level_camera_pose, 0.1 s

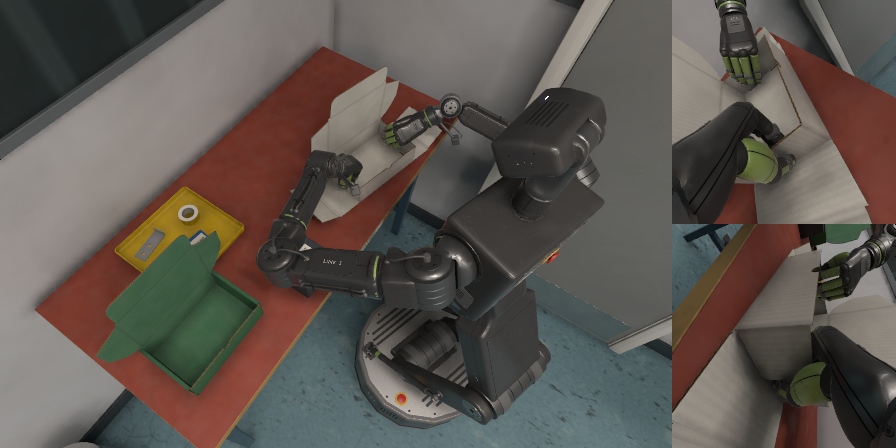R 213 1070 948, -47 80 37, -71 -9 -70, 0, tips 15 38 124, 20 51 125, 3 51 125, -13 51 122, -28 51 110. L 67 1054 763, -5 100 7, -70 2 -71, 0, tips 15 -39 124, 19 -51 125, 5 -52 124, -12 -44 121, -27 -49 109. Base. Camera 1969, 3 86 51, 100 -3 0
R553767487453580537429491430000t500500500i500500500m500500500r500500500l500500500 L517763441495600507430502429000t500500500i500500500m500500500r500500500l500500500 B500500500

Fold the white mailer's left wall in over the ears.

R553769488452577542428493431000t503523491i500491496m501494497r501497498l504496498 L516764441495600506430501428000t502480492i500513494m500504498
